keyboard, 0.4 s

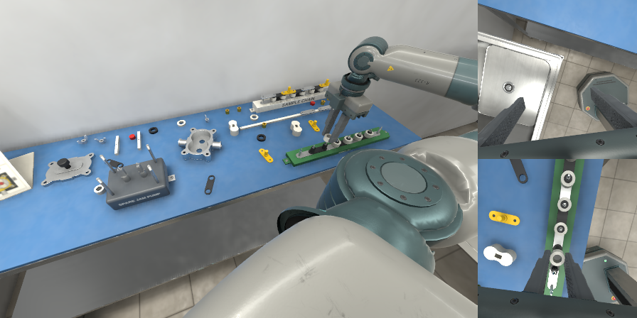R 312 450 491, 0 100 0, 33 0 -95, 27. L -618 224 -123, 0 100 0, 72 0 70, 128. Base. Head -44 49. Camera 531, 0 76 65, 100 0 0

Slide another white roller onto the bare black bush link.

R> f1 w1 x27
